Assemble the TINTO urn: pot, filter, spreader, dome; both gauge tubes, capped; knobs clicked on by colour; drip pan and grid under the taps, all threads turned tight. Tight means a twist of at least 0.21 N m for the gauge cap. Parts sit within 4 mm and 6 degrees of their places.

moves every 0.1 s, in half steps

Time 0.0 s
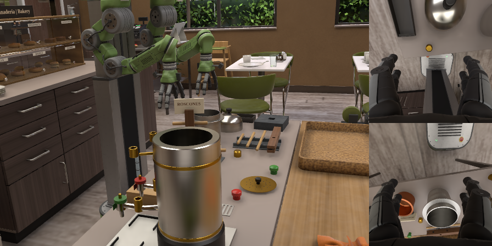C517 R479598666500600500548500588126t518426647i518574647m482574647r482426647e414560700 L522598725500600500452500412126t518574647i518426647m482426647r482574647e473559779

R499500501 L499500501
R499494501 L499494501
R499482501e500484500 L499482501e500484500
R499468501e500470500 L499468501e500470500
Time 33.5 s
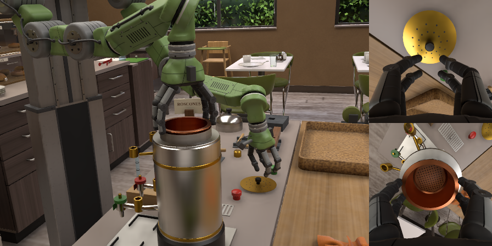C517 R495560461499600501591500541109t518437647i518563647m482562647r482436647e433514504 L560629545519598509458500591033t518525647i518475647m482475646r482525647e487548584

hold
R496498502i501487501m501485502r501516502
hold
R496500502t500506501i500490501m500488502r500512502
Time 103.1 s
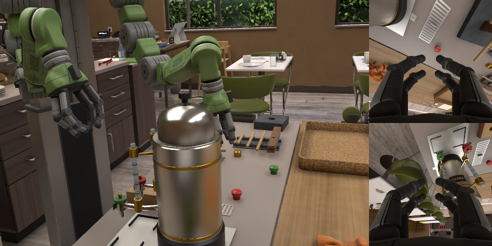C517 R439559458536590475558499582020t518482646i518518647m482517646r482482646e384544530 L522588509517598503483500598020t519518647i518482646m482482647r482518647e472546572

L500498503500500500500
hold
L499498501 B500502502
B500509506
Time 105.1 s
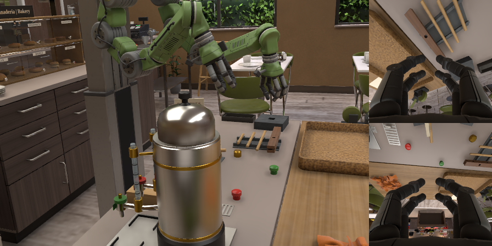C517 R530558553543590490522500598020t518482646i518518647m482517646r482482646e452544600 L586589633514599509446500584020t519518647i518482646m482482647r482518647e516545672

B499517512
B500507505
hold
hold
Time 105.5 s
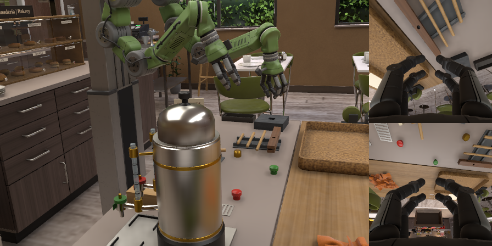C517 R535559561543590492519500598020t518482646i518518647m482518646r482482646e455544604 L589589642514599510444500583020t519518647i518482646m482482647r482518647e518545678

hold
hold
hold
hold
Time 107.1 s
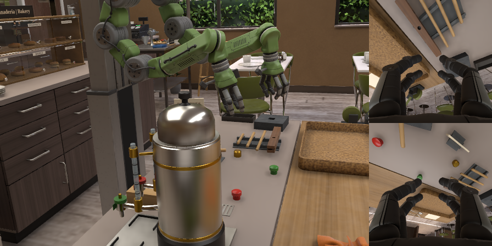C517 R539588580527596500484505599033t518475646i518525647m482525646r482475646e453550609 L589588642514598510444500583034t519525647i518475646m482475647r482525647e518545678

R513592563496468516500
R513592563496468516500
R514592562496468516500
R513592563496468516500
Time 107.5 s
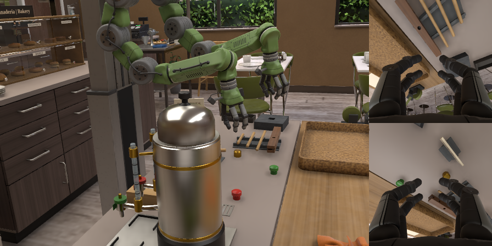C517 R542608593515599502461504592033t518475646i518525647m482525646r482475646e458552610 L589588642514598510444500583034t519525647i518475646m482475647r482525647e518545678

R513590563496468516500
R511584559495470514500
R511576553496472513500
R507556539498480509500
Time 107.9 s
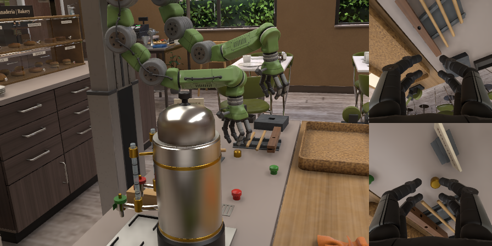C517 R544626605502600500441501581033t518475646i518525647m482525646r482475646e466554611 L589589642514598510444500583034t519525647i518475646m482475647r482525647e518545678

R505534524499488504500
R500514511500494500500
hold
hold
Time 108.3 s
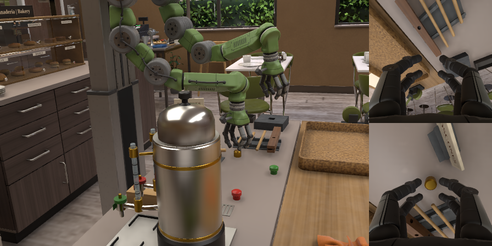C517 R545631608500600500436500577033t518475646i518525647m482525646r482475646e469554612 L589589642514598510444500583034t519525647i518475646m482475647r482525647e518545678

R500498500
hold
hold
R500498500
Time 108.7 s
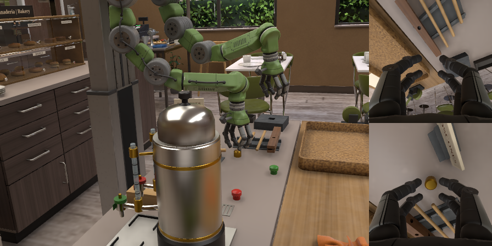C517 R545631608501600500436500577033t518475646i518525647m482525646r482475646e469554612 L589588642514598510444500583034t519525647i518475646m482475647r482525647e518545678

R500498500 L499498499
hold
hold
hold
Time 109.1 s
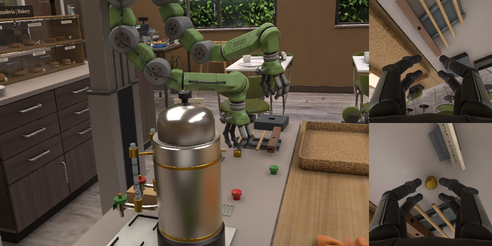C517 R545631608501600500436500577033t518475646i518525647m482525646r482475646e469554612 L589589641514598510444500583034t519525647i518475646m482475647r482525647e518545678

R496512502
R496526502500500503500
R496532502
R499528501500500500500 L499500501
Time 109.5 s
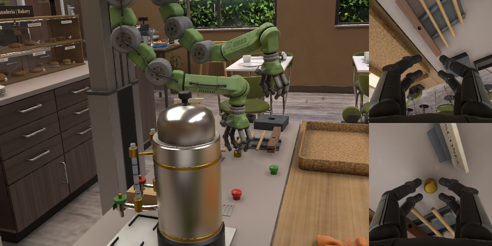C517 R545635608499600500436499577033t518475646i518525647m482525646r482475646e470554612 L589588641514598510444500583034t519525647i518475646m482475647r482525647e518545678

R496518502
hold
hold
hold
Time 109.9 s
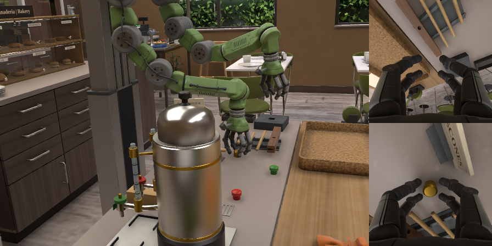C517 R545638609500600500436499577033t518475646i518525647m482525646r482475646e470554612 L589589642514598510444500583034t519525647i518475646m482475647r482525647e518545678

hold
R500498500t500504500i500495500m500495500r500505500
hold
Rt500504500i500495500m500495500r500505500
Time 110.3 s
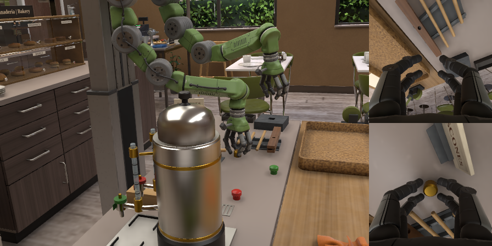C517 R545638609500600500436500577026t518479646i518521647m482521646r482479646e471554612 L589589642514598510444500583034t519525647i518475646m482475647r482525647e518545678

Rt500504500i500495500m500495500r500505500
Rt500504500i500495500m500495500r500505500
Rt500504500i500495500m500495500r500505500
Rt500504500i500495500m500495500r500505500
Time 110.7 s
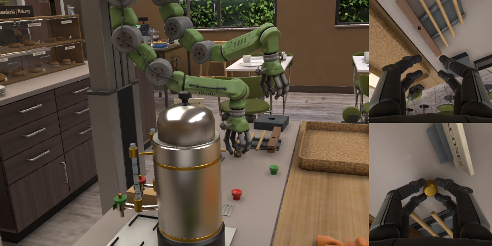C517 R545638609500600500436500577015t518484646i518515647m482516646r482485646e471554612 L589589642514598510444500583034t519525647i518475646m482475647r482525647e518545678

Rt500504500i500495500m500495500r500505500
Rt500504500i500495500m500495500r500505500
Rt500504500i500498500m500495500r500505500
Rt501500500i500498499m500499500r500501500
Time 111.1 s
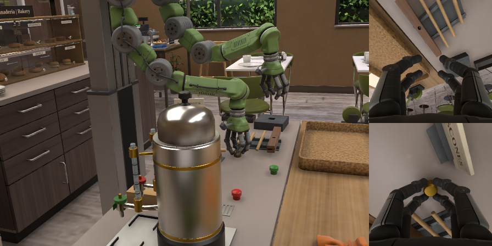C517 R545638608500600500436500577010t518487647i518513647m482512647r482488647e471554612 L589589642514598510444500583034t519525647i518475646m482475647r482525647e518545678

Rt500504498i500491496m500493497r500507497
Rt500508496i500485494m500488494r500512494
Ri500488495m500489495
R499492501
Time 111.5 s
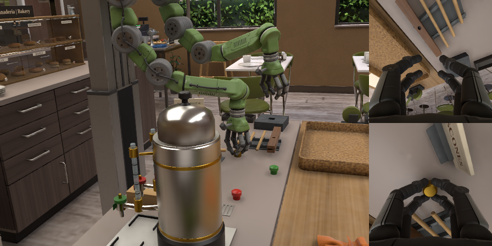C517 R545638609500600500436500577004t519489645i518509646m482508645r482491646e471554612 L589589642514598510444500583034t519525647i518475646m482475647r482525647e518545678

R499480501
R499462499500498500500
R498446496500496500500
R502430486500488500500
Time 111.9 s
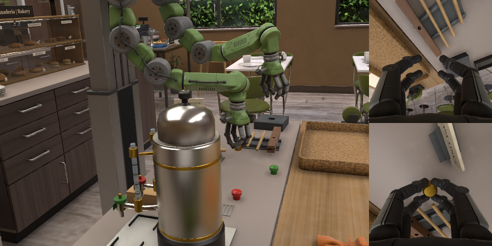C517 R545629608500600500435500576004t519489645i518509646m482508645r482491646e469554612 L589589642514598510444500583034t519525647i518475646m482475647r482525647e518545678

R503422476500478500500t500507498i500488495m500490496r500512495
R506418464500470500500t500508497i500486494m500488495r500513494
R508418459500466500500i500486493m500488494r500514493
R507420457499464501500
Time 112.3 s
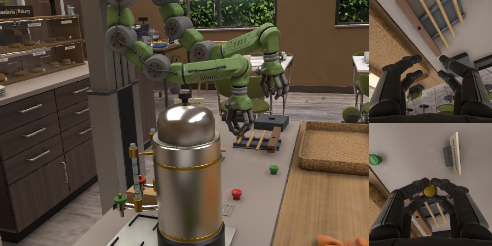C517 R546614601501600500422500562002t519491645i518508646m482507645r482491645e469550610 L589589642514598510444500583034t519525647i518475646m482475647r482525647e518545678

R508420459499462501500
R508420459499462501500r500514494
R508418459499464501500e523456483 Le501500499
R507418457500464500500
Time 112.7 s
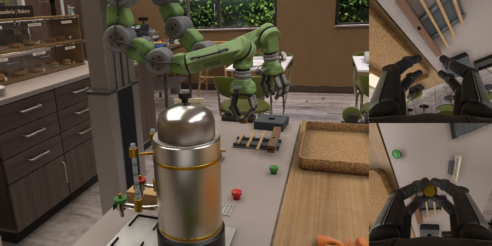C517 R548596591500600500407500536002t519491645i518508645m482507644r482491645e472543607 L589589642514598510444500583034t519525647i518475646m482475647r482525647e518545678

R507418457500462500500
R508420459500462500500
R508420459499464501500
R508418459499464501500
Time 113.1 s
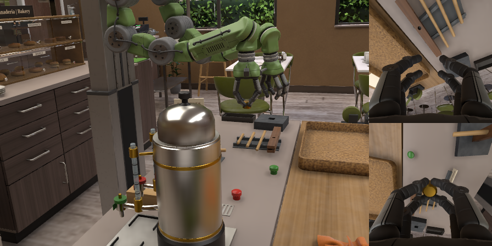C517 R550581583500600500401500513002t519491645i518508645m482507644r482491645e477533604 L589589641514598510444500583034t519525647i518475646m482475647r482525647e518545678

R507418460500464500500
R507420460500464500500
R505424462500464500500
R504436469500470500500
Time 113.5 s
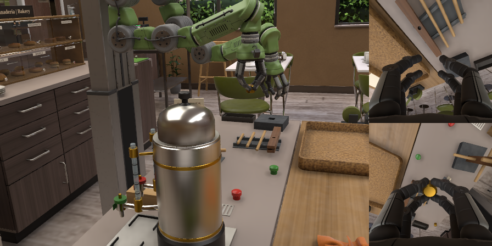C517 R552565575500600500401500487002t519491645i518508645m482507644r482491645e481522600 L589589642514598510444500583034t519525647i518475646m482475647r482525647e518545678

R502456480499480501500
R500476489499490501500
R500488497500496500500
hold
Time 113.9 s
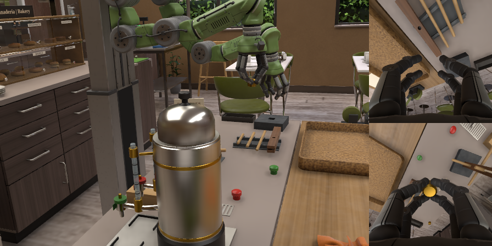C517 R553558571500600500403500477002t519491645i518508645m482506644r482491645e483516598 L589589641514598510444500583034t519525647i518475646m482475647r482525647e518545678

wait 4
R496500502
hold
R497498503
hold
hold
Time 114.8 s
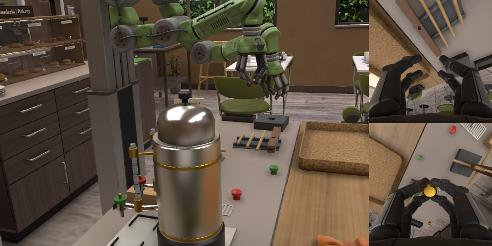C517 R552559571500600500403500478002t519491645i518508645m482506644r482491645e483517598 L589589641514598510444500583034t519525647i518475646m482475647r482525647e518545678

B500500499
B501495492
B503487477
B504477461
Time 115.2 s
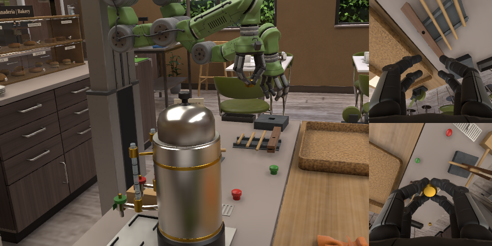C517 R550558568500600500402500480002t519491645i518508645m482506644r482491645e480517595 L588589637514599509446500584034t519525647i518475646m482475647r482525647e518545673

B505468446
B506461436
B507458430
B506458429
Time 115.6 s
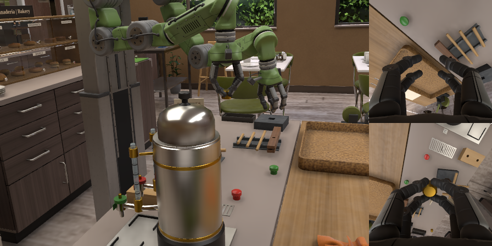C517 R523559528500600501400500500002t519491645i518508645m482506644r482491645e463517574 L574589588516598507464500593034t519525647i518475646m482475647r482525647e514545645

B506460432
B505464438
B505470449
B503479463
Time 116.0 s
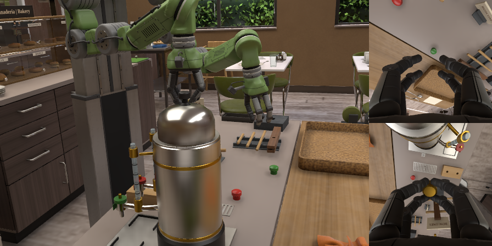C517 R494559503500600501402500517002t519491645i518508645m482506644r482491645e442517557 L555588553517598504480500598034t519525647i518475646m482475647r482525647e505545617

B502488480
hold
hold
hold
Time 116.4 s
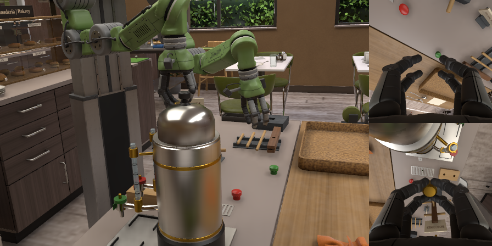C517 R491559501500600500402500519002t519491645i518508645m482506644r482491645e438517553 L553589550517598503482500598034t519525647i518475646m482475647r482525647e503545612

hold
hold
hold
hold
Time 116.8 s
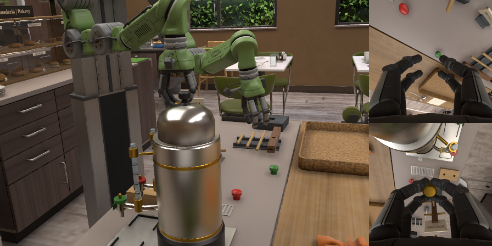C517 R491559501500600500402500519002t519491645i518508645m482506644r482491645e438517553 L553589549517598503482500598034t519525647i518475646m482475647r482525647e503545612

hold
hold
hold
R491500495500494500500
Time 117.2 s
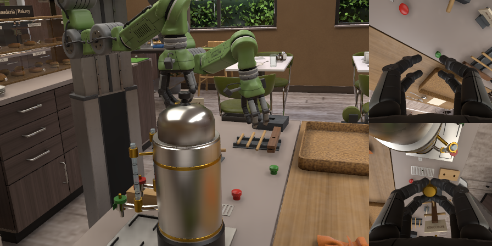C517 R491559501500600500402500519002t519491645i518508645m482506644r482491645e438517553 L553589550517598503482500598034t519525647i518475646m482475647r482525647e503545612

R477504481499488499500
R459510465499478499500
R444512451500470497500
R438514446500464497500
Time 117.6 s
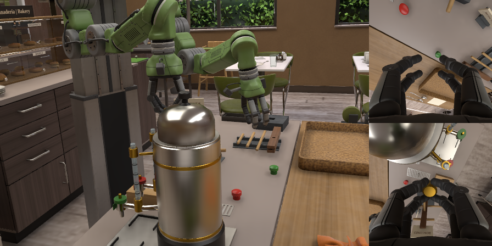C517 R482561492501600500400501501002t519491645i518508645m482506644r482491645e435517551 L553589550517598503482500598034t519525647i518475646m482475647r482525647e503545612

R440514447497466497500
R453512460496474499500
R471506476499482499500
R487502491
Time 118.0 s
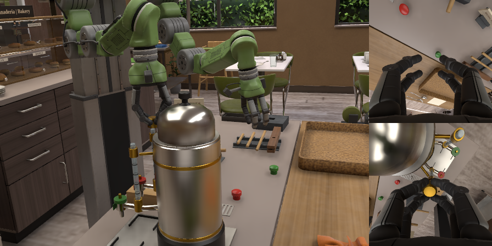C517 R474563485503600500401503485002t519491645i518508645m482506644r482491645e431517548 L553589549517598503482500598034t519525647i518475646m482475647r482525647e503545612

R496498499
R499498501499500501500
hold
hold
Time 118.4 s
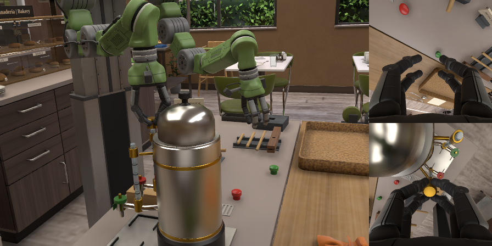C517 R473564484502600499401502484002t519491645i518508645m482506644r482491645e431517548 L553589549517598503482500598034t519525647i518475646m482475647r482525647e503545612

R500506503
R499516501499500499500
R499522501
R499520501
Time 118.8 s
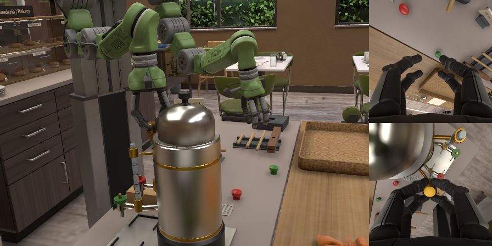C517 R473567484503600499401503484002t519491645i518508645m482506644r482491645e430519548 L553589549517598503482500598034t519525647i518475646m482475647r482525647e503545612

hold
hold
R500500503
hold
R500500503499504501500
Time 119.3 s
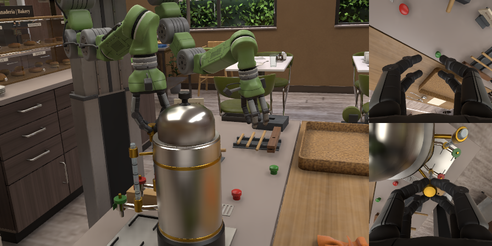C517 R473568484503600499401503484001t520491645i518508645m482507644r482491645e430520548 L553589550517598503482500598034t519525647i518475646m482475647r482525647e503545612

R500500503500530500500
R500500503501562499500
R499500501501588499500
R499500501501602499500
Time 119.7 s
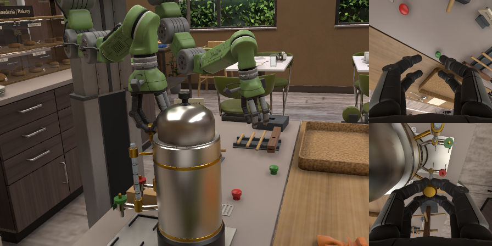C517 R473568484503600499403503522001t520491645i518508645m482507644r482491645e431522548 L553589550517598503482500598034t519525647i518475646m482475647r482525647e503545612

R499500501501610499500
R499500501504612498500
R499500501504612498500
R499500501503610497500
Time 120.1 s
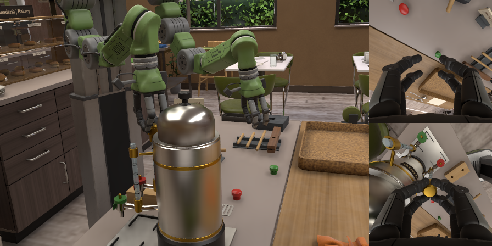C517 R474568484503600499448502585001t520491645i518508645m482507644r482491646e431526547 L553589550517598503482500598034t519525647i518475646m482475647r482525647e503545612

R497500500501610499500
R497500500504610498500
R497500500504610498500e504510493
R497500500503612497500e501504496
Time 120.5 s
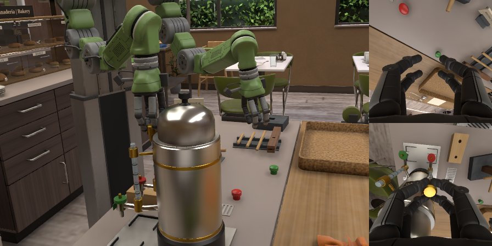C517 R474568484503600499524501597000t520491645i518508645m482507644r482491646e432530546 L553589550517598503482500598034t519525647i518475646m482475647r482525647e503545612

R496500502501612499500
R496500502501610499500e504504496
R496500502503610497500e501500496
R496500502503610497500e501500496
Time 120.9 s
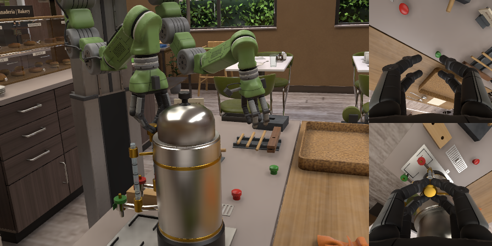C517 R474568484503600498591498541000t520492645i518508645m482507645r482491646e432530546 L553589549517598503482500598034t519525647i518475646m482475647r482525647e503545612

R494500503503610497500e501500496
R494500503503612497500e503498497
R494500503503612497500e503500497
R496500504503610500500e503502497
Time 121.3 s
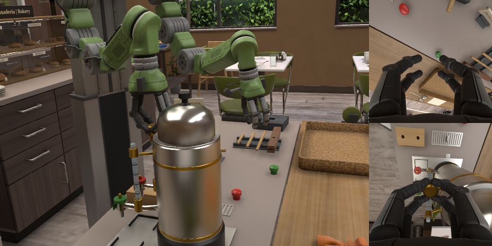C517 R474568484503600498596497473000t520492645i518508645m482508645r482492645e432530546 L553589549517598503482500598034t519525647i518475646m482475647r482525647e503545612

R496500504504610498500e503500497
R497500503503610497500e503502497
R496500504503612497500e501502499
R496500504501610499500
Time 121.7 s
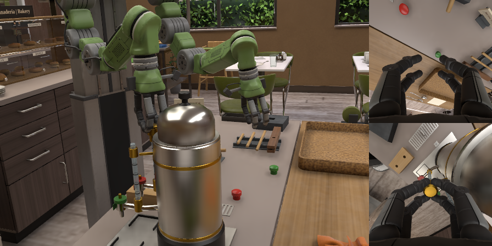C517 R474568484502600498538498408001t520492645i518509645m482508645r482492645e432531546 L553589549517598503482500598034t519525647i518475646m482475647r482525647e503545612

R497500503503598497500
R497500503503580497500
R497500503501546499500
R497500503500518500500
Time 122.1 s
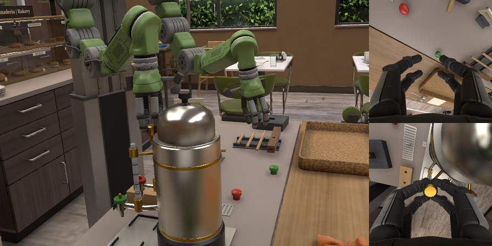C517 R474568484502600499492499400001t520492645i518509645m482508644r482492645e432533545 L553589550517598503482500598034t519525647i518475646m482475647r482525647e503545612

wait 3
Rt499502498i500491496m500493497r500507496
Rt499496501i500501500m500503501r500498500
R497500503500494500500t499492502i500508501m500509502r500492501
R499496504500468500500t499492502i500509501m500510502r500491502
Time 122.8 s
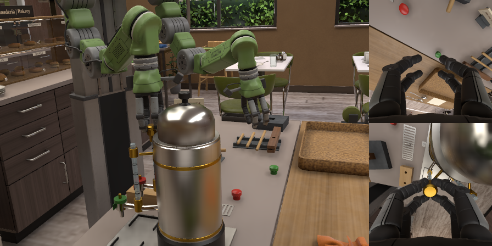C517 R474568484502600499492499400007t519488646i518511646m482510645r482489645e432533545 L553589549517598503482500598034t519525647i518475646m482475647r482525647e503545612

R499492504497440500500t499493502i500509502m500510502r500491502
R497486503497416500500t499497501i500505501m500504501r500496501e497468506 Le503500497
R500484503497400500500i500501500m500501500r500499500e497460506 Le503502497
R500488503496394502500t500501500m500499500r500501500e499468504 Le503502497
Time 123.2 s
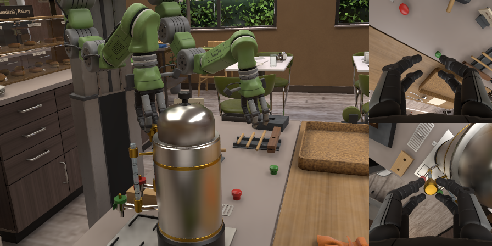C517 R473566484503600499546497411021t518482647i518519647m482519647r482482647e432528547 L553589549517598503482500598034t519525647i518475646m482475647r482525647e503546612

R500494503496394502500i500499500e500478503 Le503502497
R500494503496394502500t500501499i500499500
R499496501497396503500
R499498501497396503500
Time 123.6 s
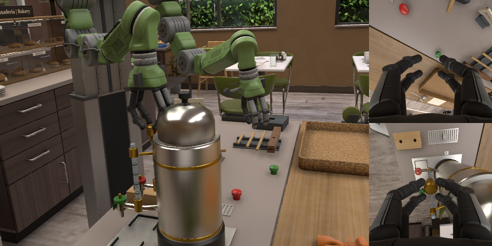C517 R473566484503600498595497469019t518483647i518518647m482518647r482482647e431523548 L553589549517598503482500598034t519525647i518475646m482475647r482525647e503546612

R500498503496394502500
R499498504496394502500
R499498504496394502500
R500498503496394502500
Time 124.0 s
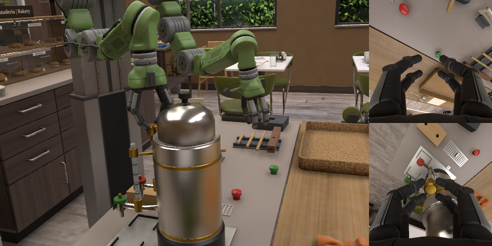C517 R474566484503600498594498535019t518483646i518518647m482518647r482483647e430520549 L553589549517598503482500598034t519525647i518475646m482475647r482525647e503546612

R500498503497394503500
R500498503496394504500
R499498501494394503500
R497498503496394502500e500496500
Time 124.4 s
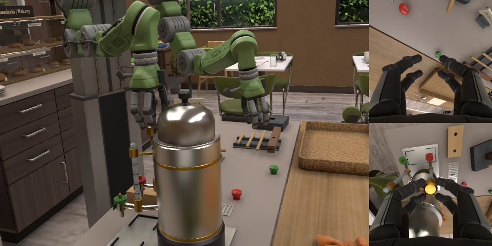C517 R474566484503600497534502594019t518483646i518518647m482518647r482483647e430517549 L553589549517598503482500598034t519525647i518475646m482475647r482525647e503546612

R499498504497394503500
R499498504494394503500e503502497
R500498503494396503500
R500498503497394503500e503504497 Le501492499
